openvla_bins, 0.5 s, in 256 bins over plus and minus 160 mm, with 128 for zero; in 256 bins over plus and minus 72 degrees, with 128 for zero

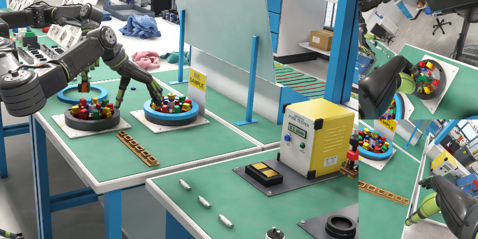R -122 -48 1539, -3 92 39, 93 -11 35, 96, tips 15 -12 123, 21 106 124, 4 106 125, -13 107 122, -28 104 102. L -330 -153 1865, -3 92 38, -1 -38 92, 4, tips 16 -34 124, 16 -60 125, 7 -45 62, -10 -43 56, -22 -41 51. Base. Camera 733, 3 -92 -38

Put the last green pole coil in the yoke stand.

128 128 128 128 128 128 255 128 128 128 128 128 128 128 128 128 128 128 128 128 128 128 105 171 115 127 144 134 0 128 128 128 128 128 128 128 128 128 128 128 128 128 128 128 128 128 128
